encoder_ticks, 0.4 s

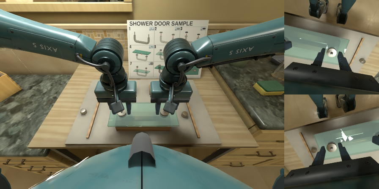R joints 110 31 -107 123 -79 76 -92, 340 -81 109, 0 -1 -100, 0 100 -1, 42. L joints 113 28 -110 122 -77 72 -92, 341 72 110, 0 0 -100, 0 100 0, 41. Torso joints 324. Base. Head 0 48. Camera 108 0 451, 67 0 -74, 0 -100 0
3301,2396,828,3445,1153,2909,1001,42,3335,2368,796,3435,1177,2872,999,41,324,0,0,2048,2047,2593

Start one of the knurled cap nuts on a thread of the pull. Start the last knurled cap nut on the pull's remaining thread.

3331,2439,837,3443,1188,2934,1059,42,3378,2448,805,3442,1220,2915,925,41,324,0,0,2048,2047,2593
